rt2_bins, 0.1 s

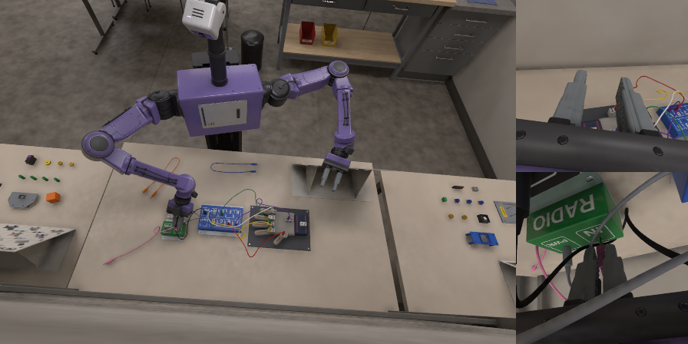R 488 -274 872, 60 -35 -72, 50 87 -1, 10. L 513 352 1118, 81 -54 -24, -55 -83 0, 36. Base. Camera 837 -43 1960, -45 14 -88, 20 98 6

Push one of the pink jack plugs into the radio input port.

0 128 128 128 128 128 128 254 128 128 128 128 128 128 157 128 128 128
